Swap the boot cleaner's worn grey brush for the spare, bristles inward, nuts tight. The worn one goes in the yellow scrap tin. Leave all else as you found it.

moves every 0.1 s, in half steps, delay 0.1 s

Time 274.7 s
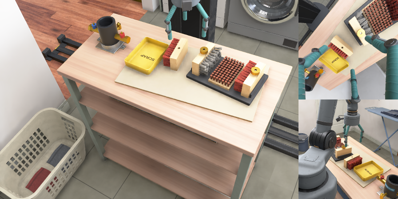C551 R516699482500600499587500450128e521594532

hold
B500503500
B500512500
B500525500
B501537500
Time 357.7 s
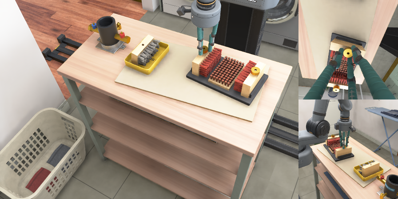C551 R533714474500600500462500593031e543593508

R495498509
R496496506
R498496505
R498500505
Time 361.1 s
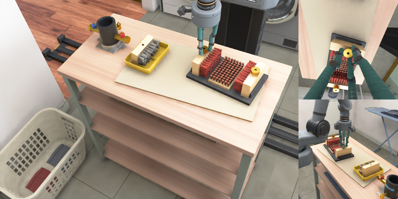C551 R533714474499600500462500593031e544593508

R500502500
R501502502
R503504501
R504504500
hold
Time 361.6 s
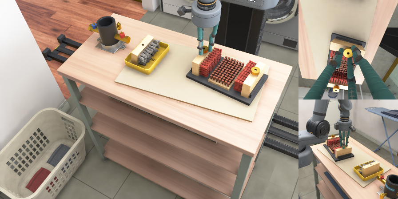C551 R533714474499600500462499593031e543593507

R506502500
R508502499
R509504496
hold
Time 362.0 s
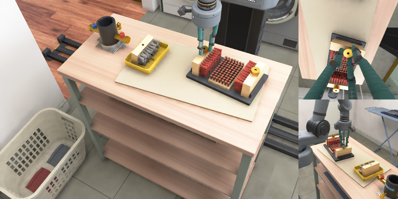C551 R533714474499600501462499593031e544593507

R507502497
R506502498
R502502499
R499502498
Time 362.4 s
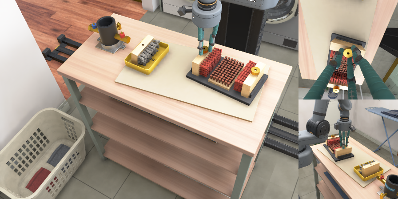C551 R533714474499600501462499593031e544593507

R497502499
hold
R496504502
hold
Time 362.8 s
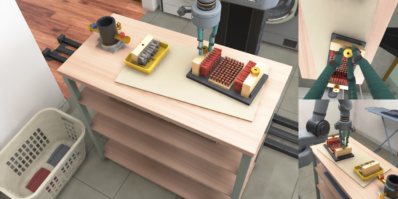C551 R533714474500600501462499593031e543593507

R498502501
hold
hold
R498502496
hold
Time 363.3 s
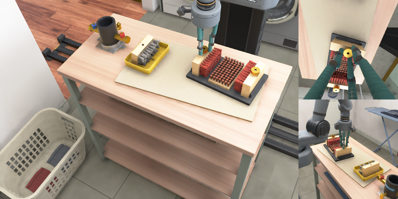C551 R533714474500600501462499593031e543593507

R498504494
R497504493
R496502491
R497502488
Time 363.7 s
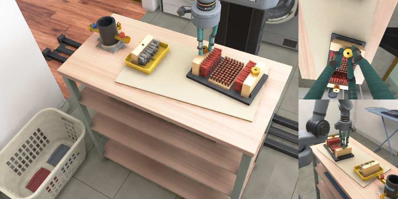C551 R533714474500600501463499593031e543593507

R495502487
hold
hold
R496502491
R498502494
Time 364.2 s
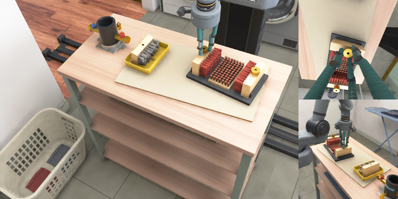C551 R533714474500600502463498593031e543594506

R498502496
R499502498
R500502500
R501502502
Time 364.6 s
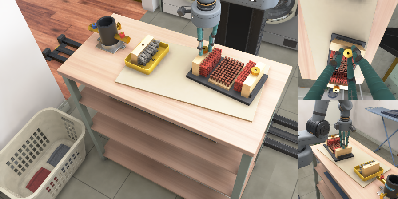C551 R533714474500600501462499593031e543593507

hold
hold
R499504503
R498504501
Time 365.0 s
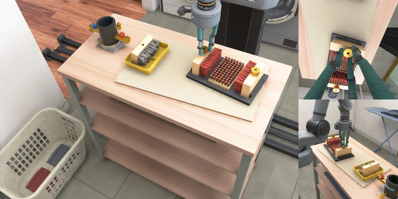C551 R533714474499600500462499593031e543593507

R497502499
hold
R495504498
R493502499
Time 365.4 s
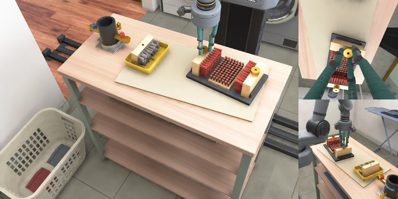C551 R533714474500600501462499593031e543593507

hold
hold
R493504499
R493504499499506503500
R493504499501534502500
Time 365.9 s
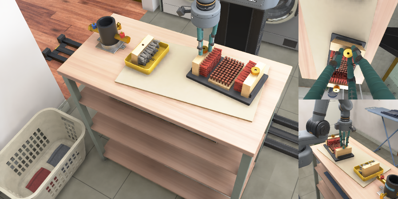C551 R533714474500600501462499593031e543593507

R493504499501568502500
R493504499501592502500
R493504499499606503500
R493504499499610503500
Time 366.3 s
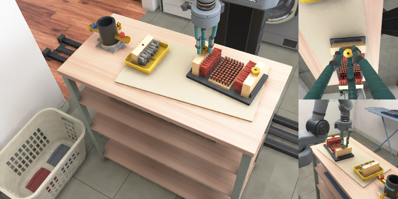C551 R533714474500600501506499600031e544593506

R493504499502612504500
R493504499502612504500
R493504499502610504500
R493504499501612502500
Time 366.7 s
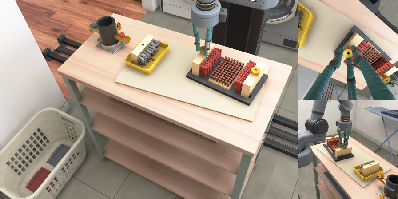C551 R533714474500600501578499563031e546593505

R493504499501612502500
R493504499502610504500
R493504499502612504500
R493504499502612504500
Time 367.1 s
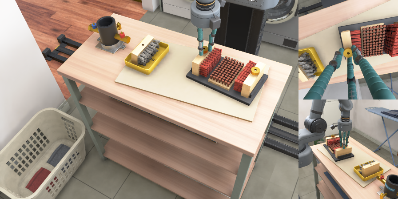C551 R533715474501600501599499484031e549593504

R493504499502612504500
R493504499500612504500
R493504499500612504500
R495504498502612504500
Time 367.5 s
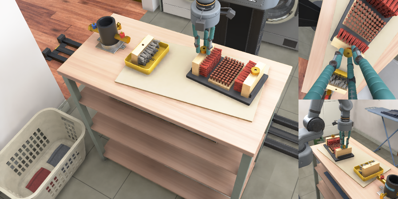C551 R533715474500600501554500416031e552593502

R495504498502612504500
R495504498500612504500
R495504498500612504500
R495504498499612503500
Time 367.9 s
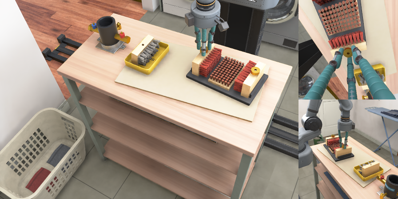C551 R533715474500600501474501403031e555594501

R495504498501610502500
R495504498502612504500
R495504498502610504500
R495504498502600504500
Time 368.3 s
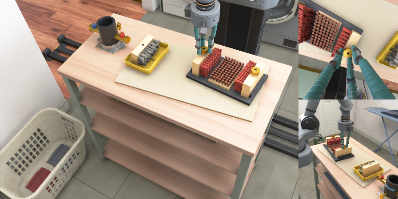C551 R533715474501600501411501455031e557594500

R495504498502584504500
R495504498501550502500
R495504498501518502500
hold
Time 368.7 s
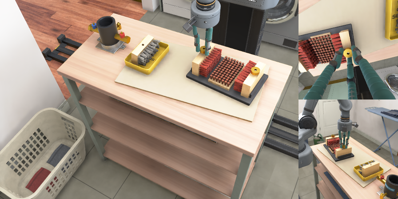C551 R533715474500600501401500512030e558595500

hold
R499500498500500500500
hold
hold
hold
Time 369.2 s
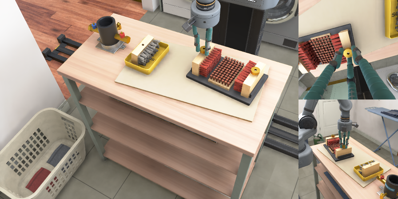C551 R533715474500600501401500513030e559595500

R499500498500500500510
R499500498500500500509
hold
hold
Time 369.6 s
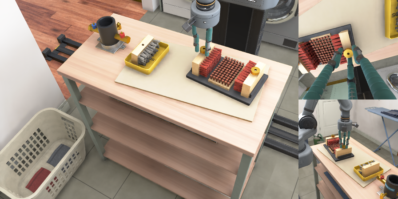C551 R532715474500600501401500513039e559595500

R501500502500498500500
R498502501500472500500
R496504500500438500500
R497504499500412500500
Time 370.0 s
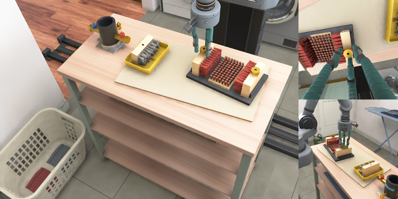C551 R532715474500600501400500498040e558595500

R498502501500398500500
R501500502499390498500
R500498500499390498500
R498500501499390498500
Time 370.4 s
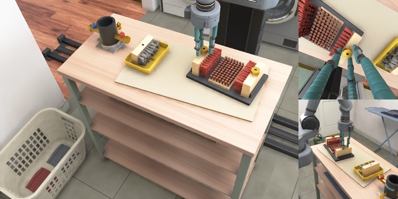C551 R532715474500600501430500429040e556594500

R500500500499388498500
R500500500501390497500
R500500500501390497500
R500500500499390498500
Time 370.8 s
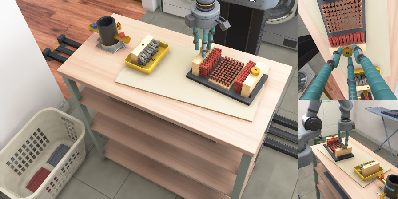C551 R532715474500600501506501400040e554594501

R500500500499390498500
R500500500499390498500
R500500500499390498500
R500500500499390498500
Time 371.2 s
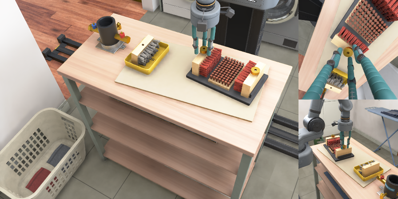C551 R532715474499600501578501438040e551593502

R498500501501390497500
R498500501501390497500
R500500500499390498500
R500500500499390498500
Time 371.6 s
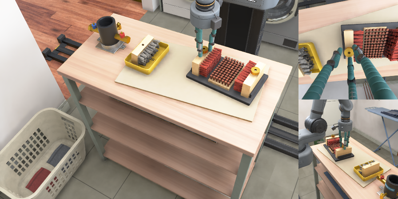C551 R532715474500600501599500516040e548593504

R500500500502390499500
R500500500502390499500
R500500500499390498500
R498500501499390498500
